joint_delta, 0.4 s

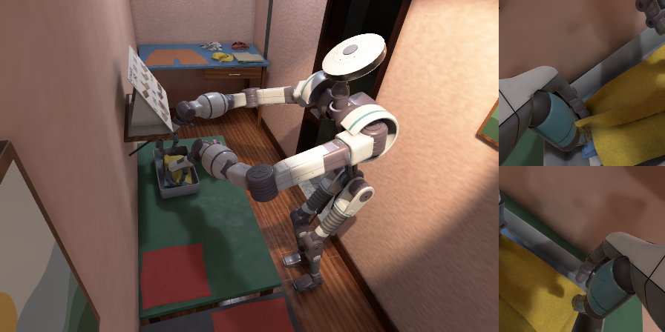R joints 70 53 -48 86 56 -58 18, 833 -396 98, 1 1 -100, 99 14 1, 22, tips 21 36 153, 30 79 154, 6 79 154. L joints 95 8 -97 78 33 -68 83, 814 -184 46, 10 -1 -100, -99 4 -10, 15, tips 22 -39 154, 30 -74 155, 6 -73 155. Torso joints 496. Base. Camera 861 1038 1110, -27 -74 -62, -96 29 7

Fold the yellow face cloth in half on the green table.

Rt500500500i500500500m500501500 L507497493490508509499485t500491500i500511500m500508500 B500500500
